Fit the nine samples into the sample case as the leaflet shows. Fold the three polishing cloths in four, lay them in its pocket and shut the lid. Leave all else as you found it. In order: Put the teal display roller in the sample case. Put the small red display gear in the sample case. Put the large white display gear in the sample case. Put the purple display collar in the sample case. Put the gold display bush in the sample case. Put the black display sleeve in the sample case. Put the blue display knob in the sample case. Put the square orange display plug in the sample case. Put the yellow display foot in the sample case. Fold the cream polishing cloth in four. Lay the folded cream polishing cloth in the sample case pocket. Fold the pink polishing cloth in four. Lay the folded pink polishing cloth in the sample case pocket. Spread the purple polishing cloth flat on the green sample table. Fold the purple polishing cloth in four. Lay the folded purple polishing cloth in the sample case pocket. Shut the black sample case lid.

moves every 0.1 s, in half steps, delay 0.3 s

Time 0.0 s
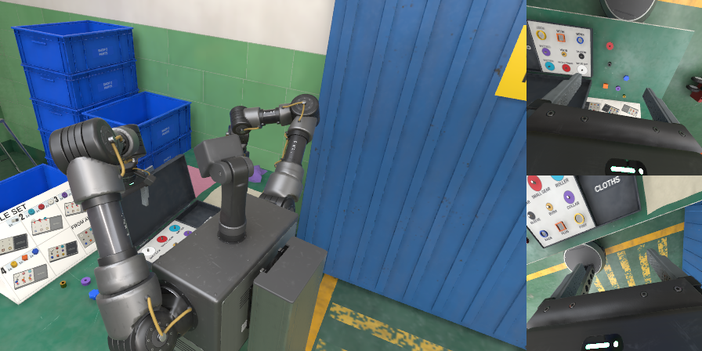C530 R485687560500600500552500585110e544601545 L408668473500600500448500415110e417579406

hold
E508499
E529497
E560494
E593490
E623487
E643485
E654484
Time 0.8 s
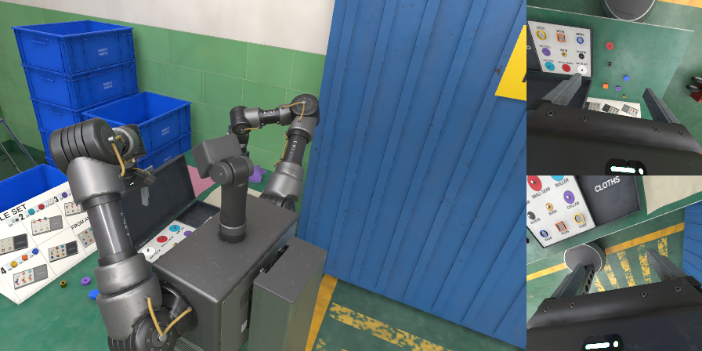C530 R485687560500600500552500585110e544601545 L408668473500600500448500415110e417579406

E654484
E642485
E620488
E589491
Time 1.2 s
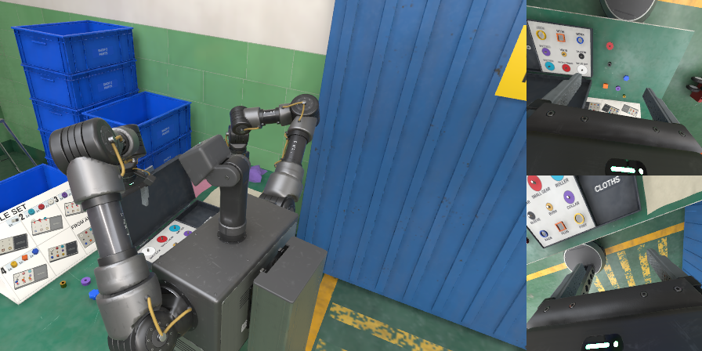C530 R485687560500600500552500585110e544601545 L408668473500600500448500415110e417579406

E554494
hold
hold
hold
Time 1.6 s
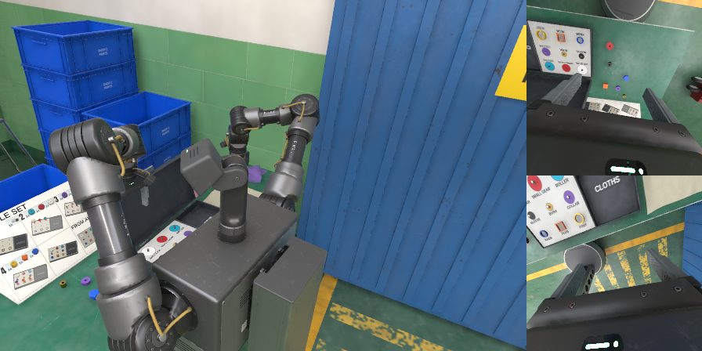C530 R485687560500600500552500585110e544601545 L408668473500600500448500415110e417579406

hold
hold
hold
E498501
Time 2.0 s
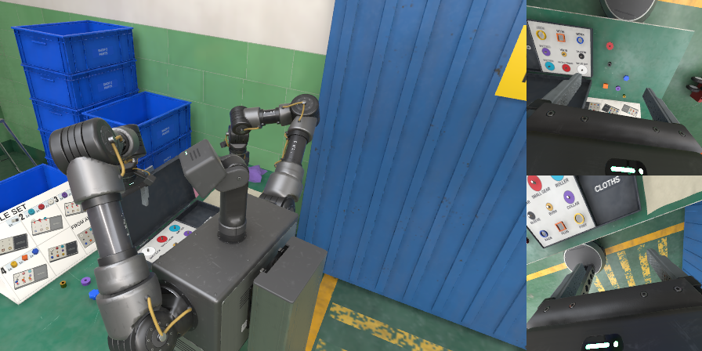C530 R485687560500600500552500585110e544601545 L408668473500600500448500415110e417579406

E488501
E467502
E439503
E410504
E383505
E360506
E342507
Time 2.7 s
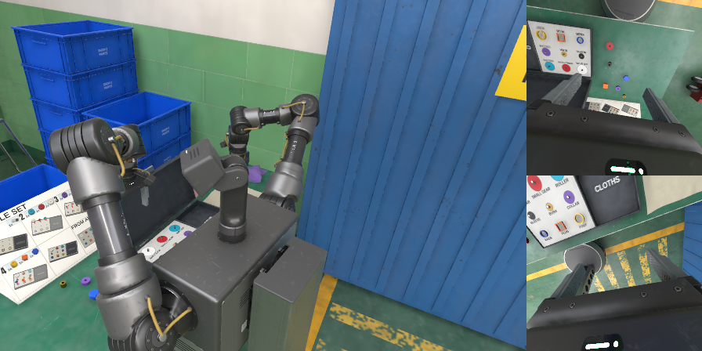C530 R485687560500600500552500585110e544601545 L408668473500600500448500415110e417579406

E330508
E324508
E327508
E335507
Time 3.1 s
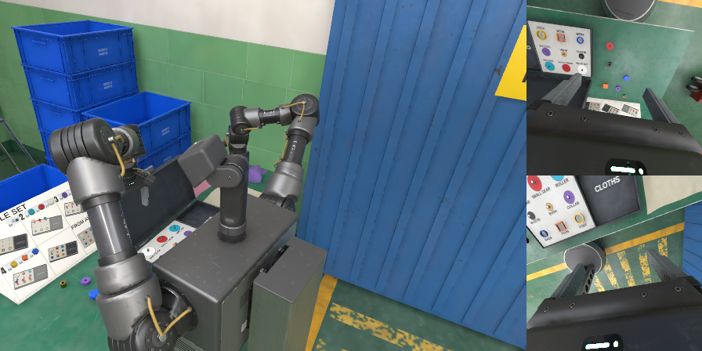C530 R485687560500600500552500585110e544601545 L408668473500600500448500415110e417579406

E349506
E369506
E395505
E425503
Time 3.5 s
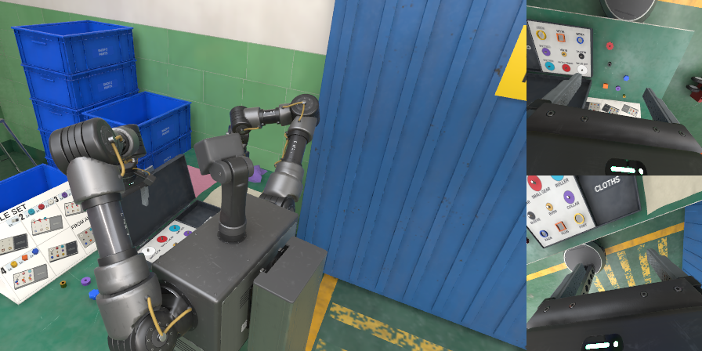C530 R485687560500600500552500585110e544601545 L408668473500600500448500415110e417579406

E456502
hold
hold
hold
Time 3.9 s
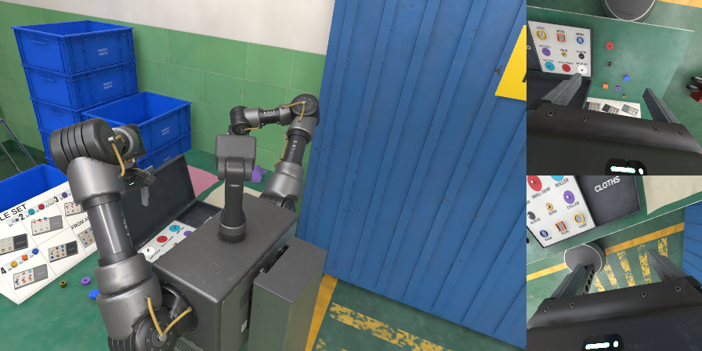C530 R485687560500600500552500585110e544601545 L408668473500600500448500415110e417579406

hold
hold
hold
hold
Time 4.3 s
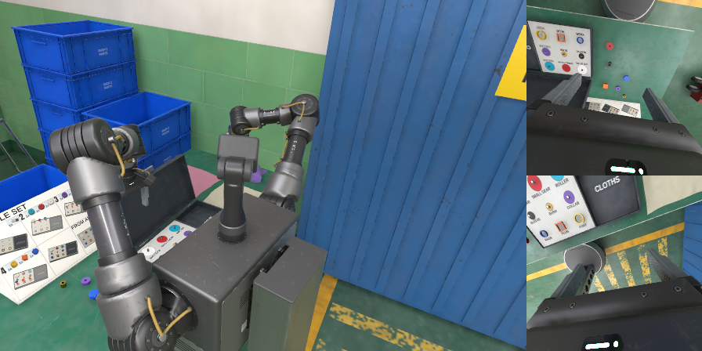C530 R485687560500600500552500585110e544601545 L408668473500600500448500415110e417579406

B500500496
B500500490
B500500481
B500500473
R504500500 B500500465
B500500459
B500500452
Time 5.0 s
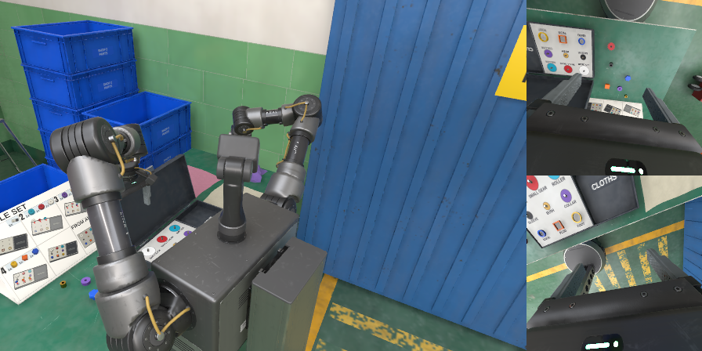C530 R491687560500600500555500583110e550601543 L410668476500600500445500417110e417579410

L502500500 B500500445
R502500500 B500500439
B500500434
B500500428
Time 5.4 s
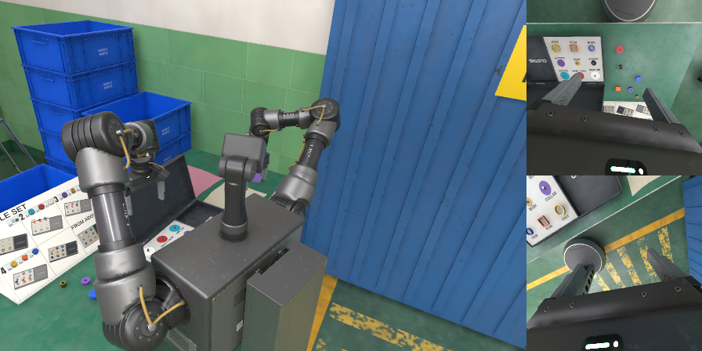C530 R511687560500600500565500576110e569601535 L420668487500600500435500424110e419579422

L502498499 B500500425
B500500422
R501498497 B500500418
L500500500 B500500416
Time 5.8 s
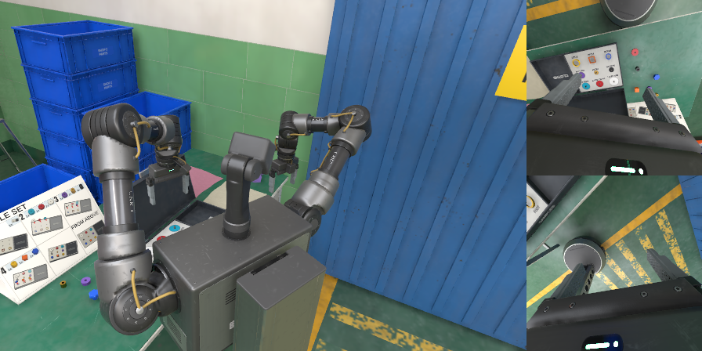C530 R541687555500600500579500561110e594601519 L438668502500600500421500439110e424579438

B500500413
B500500413
B500500414
B500500413
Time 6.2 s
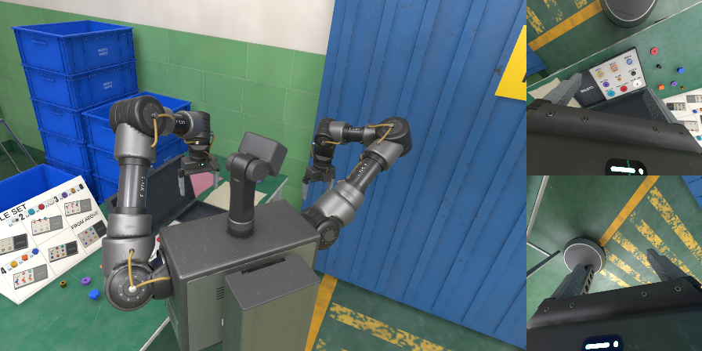C530 R576687541500600500591500541110e618601492 L462668514500600500409500459110e434579456

B500500414
B500500416
B500500421
B500500423
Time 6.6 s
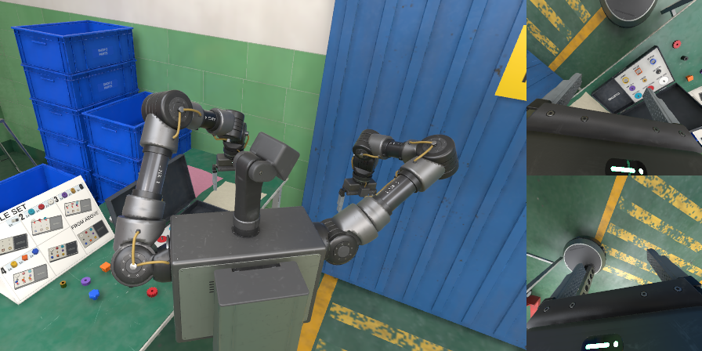C530 R607687518500600500599500517110e636601460 L490668520500600500401500483110e449579471

B500500428
R497498501 B500500432
B500500438
B500500444
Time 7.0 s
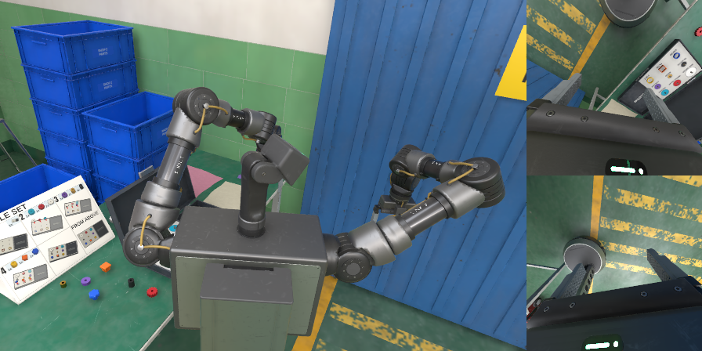C530 R630687490500600500600500493110e645601428 L517668519500600500400500507110e465579481

B500500449
R499500502 B500500457
L496500501 B500500463
R498500502 B500500471
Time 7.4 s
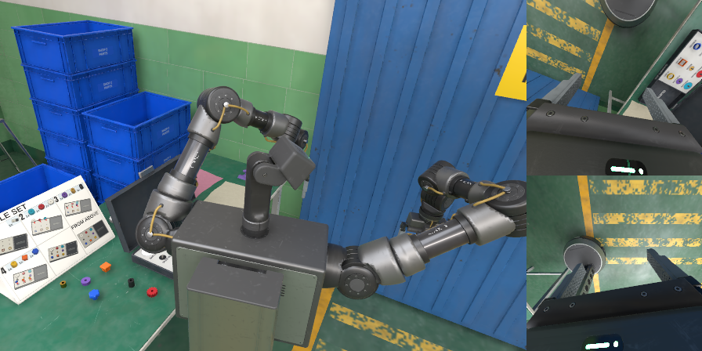C530 R643687466500600500597500476110e646601404 L537668515500600500403500524110e478579486

B500500478
R498498502 B500500486
R497498504 B500500494
L498500502 B505500499
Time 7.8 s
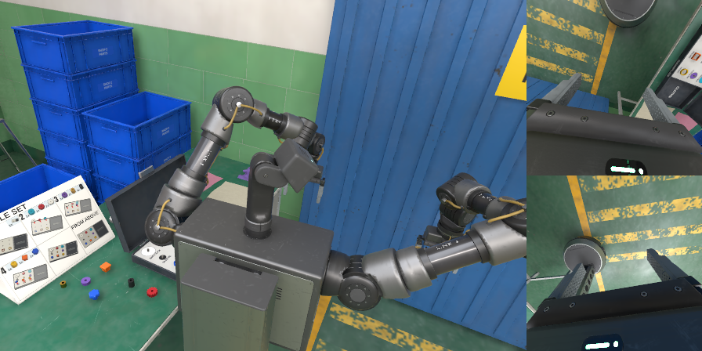C530 R648687453500600500594500467110e646601393 L547668511500600500406500533110e483579488

B515500500
B527500500
B537500501
B547500501
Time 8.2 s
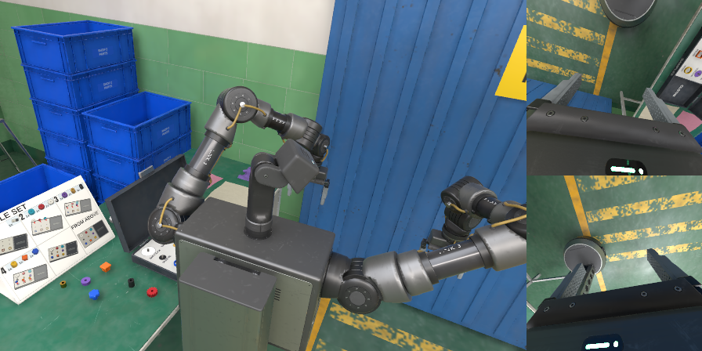C530 R649687450500600500593500464110e645601390 L549668510500600500407500536110e486579489

B556500501
L500500502 B562500500
B567500500
B568500500
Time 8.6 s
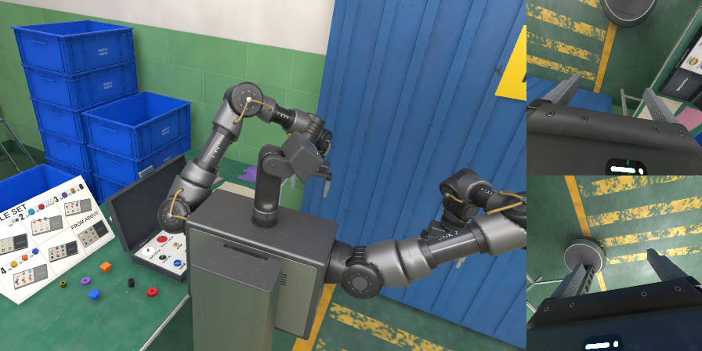C530 R655687466500600500593500465110e653601409 L555668526500600500407500536110e493579508

B568500501
B566500501
B561500501
B555500500
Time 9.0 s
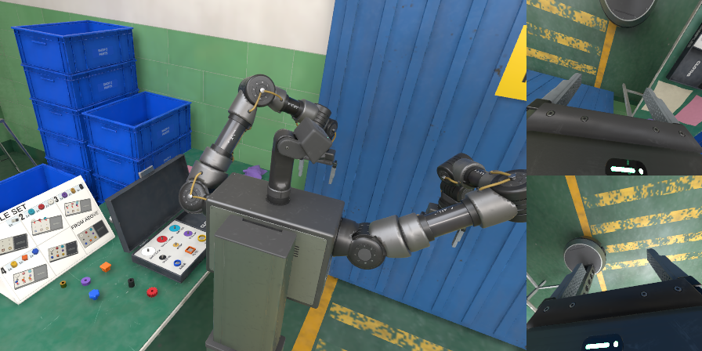C530 R665687493500600500594500465110e663601436 L565668553500600500407500536110e503579534

B547500500
B538500500
B527500500
R499498494 B515500500
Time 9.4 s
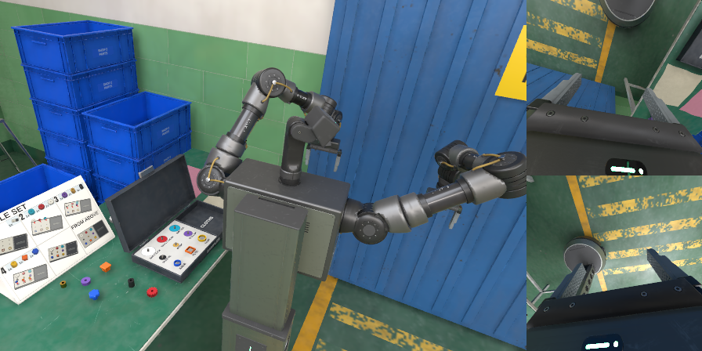C530 R674687517500600499594500465110e671601458 L574668577500600500406500535110e511579556

B505500502
B501500506
B501500513
B502500521
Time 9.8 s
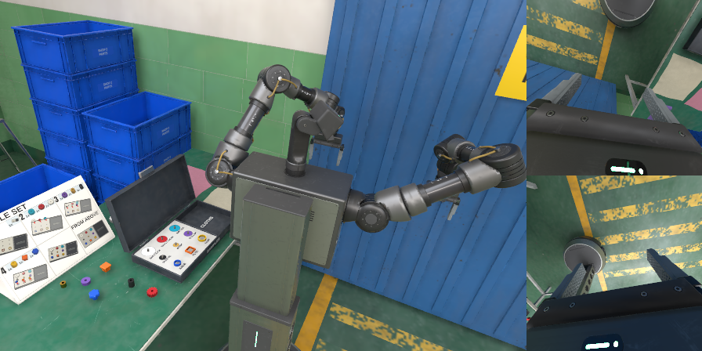C530 R678687526500600499594500465110e674601466 L578668586500600500406500535110e514579564

R499502508 B503500528
L499502506 B504500535
B504500542
R498498500 L496498499 B504500549
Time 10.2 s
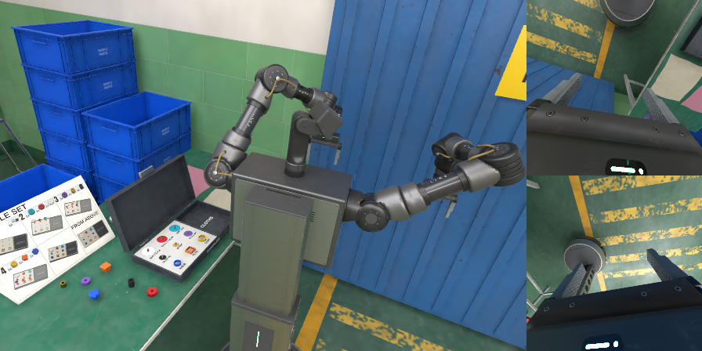C530 R676687532500600500595500469110e675601474 L573668588500600500405500531110e510579563

B505500555
B507501561
R499500504 B508501566
L497502503 B508501571
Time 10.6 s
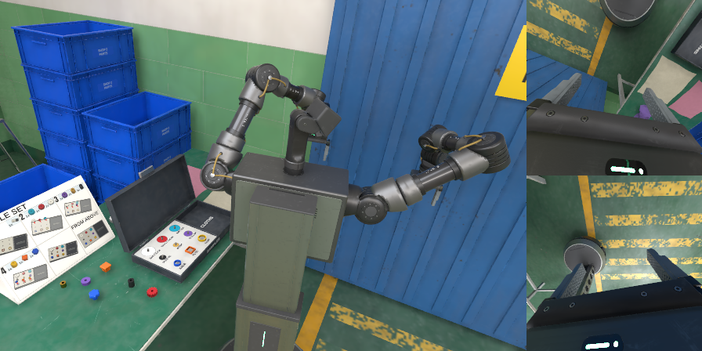C530 R668687553500600500598500481110e675601497 L560668594500600500402500519110e499579562

B508501574
R496498498 B508501578
B508501580
B509501584
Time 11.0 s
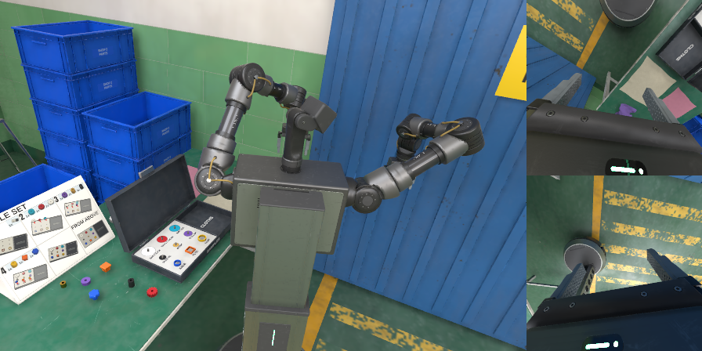C530 R653687582500600500600500501110e670601529 L537668602500600500400500499110e484579557

B509501585
B509501586
B509501588
B509501588
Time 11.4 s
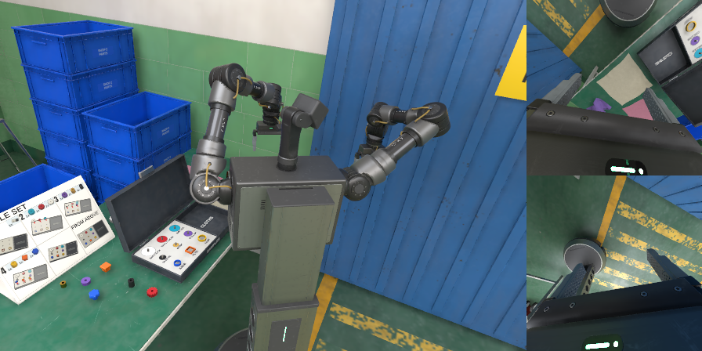C530 R626687612500600500597500525110e655600565 L510668603500600500403500475110e468579548

B509501587
B509501585
B509501583
B508501579
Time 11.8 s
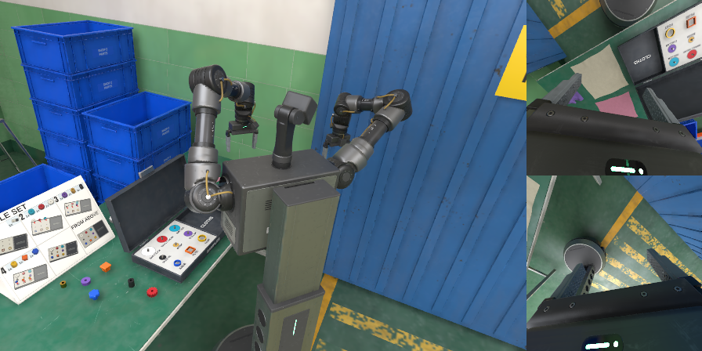C530 R591687636500600500588500548110e631600598 L480668598500600500412500452110e454579534

B508501577
B508501573
B508501569
B507501564
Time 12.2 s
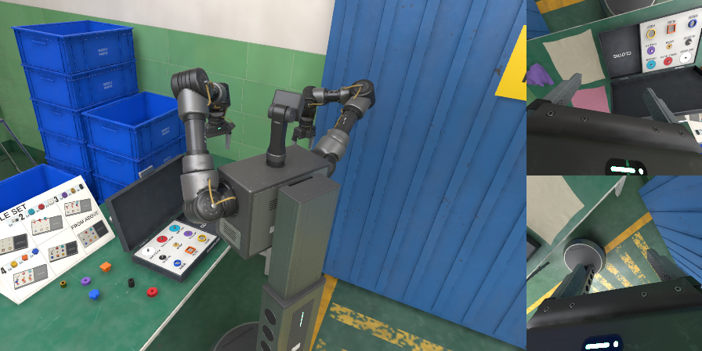C530 R553687650500600500573500568110e602600622 L455668587500600500426500432110e445579518

B506501559
B505501552
R504498498 B504501546
L502498500 B504501539
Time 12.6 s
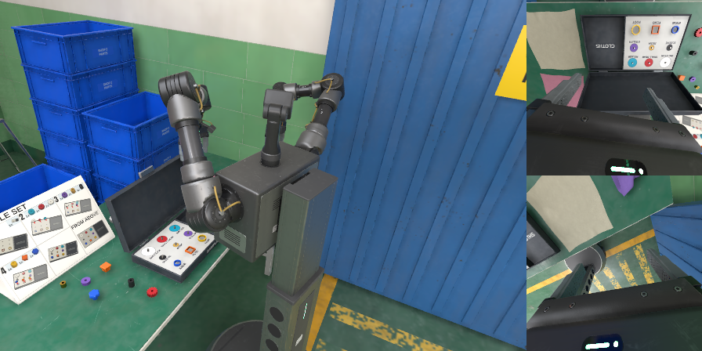C530 R520687654500600500559500581110e574600636 L436668573500600500441500419110e440579505

B503501533
L502500502 B502501524
R502500502 B502501518
R506500500 B501501510
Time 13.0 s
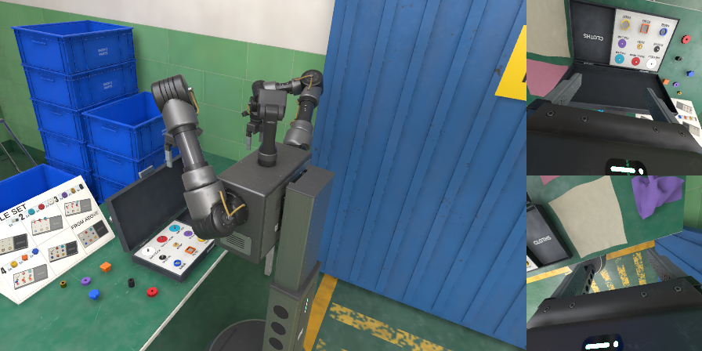C530 R499687653500600500548500588110e556600642 L426668562500600500452500412110e439579496

R504500500
hold
hold
hold
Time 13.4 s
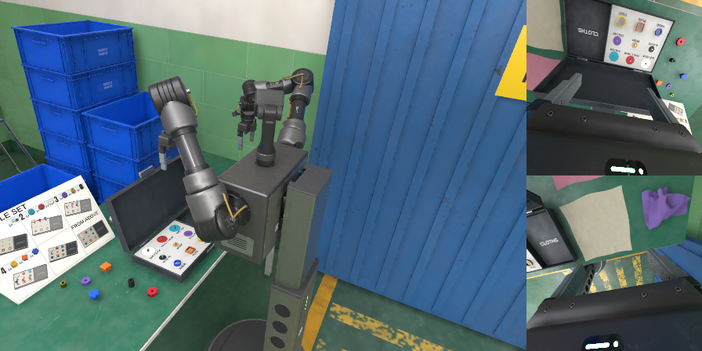C530 R492687652500600500544500590110e552601644 L423668559500600500456500410110e439579493

L498500500
hold
hold
hold
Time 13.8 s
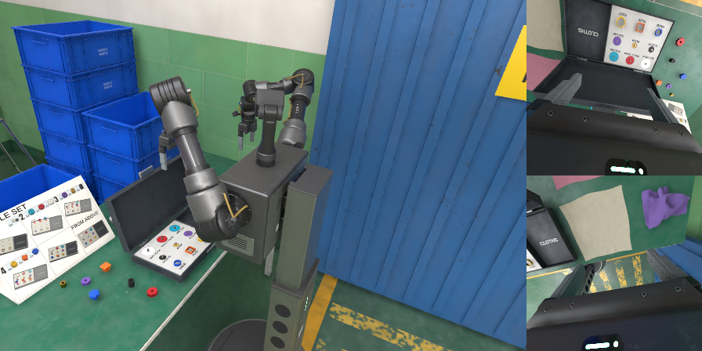C530 R492687653500600500544500590110e552601644 L423668559500600500456500410110e439579493

B500500500 E504501
E522505
E551511
E586518
E617525
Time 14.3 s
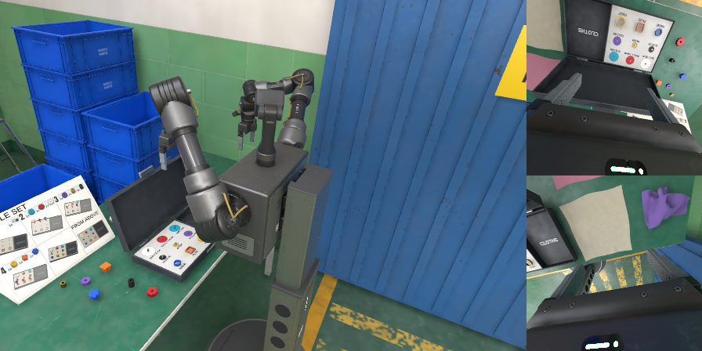C530 R492687653500600500544500590110e552601644 L423668559500600500456500410110e439579493

E639530
E652533
E651532
E640530
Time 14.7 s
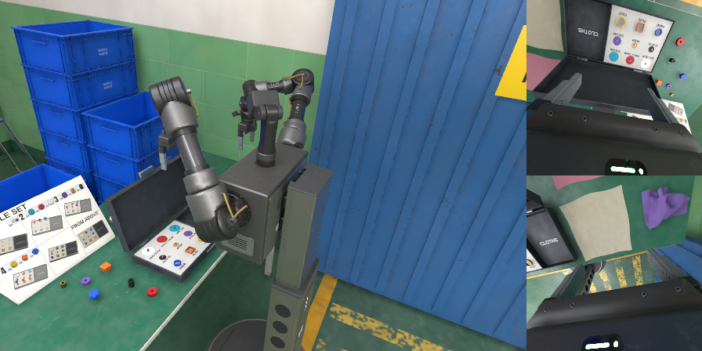C530 R492687653500600500544500590110e552601644 L423668559500600500456500410110e439579493

E617525
E585518
hold
hold
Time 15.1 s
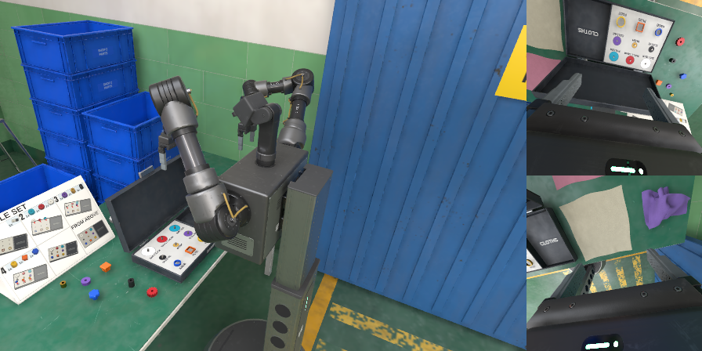C530 R492687653500600500544500590110e552601644 L423668559500600500456500410110e439579493

hold
hold
hold
hold
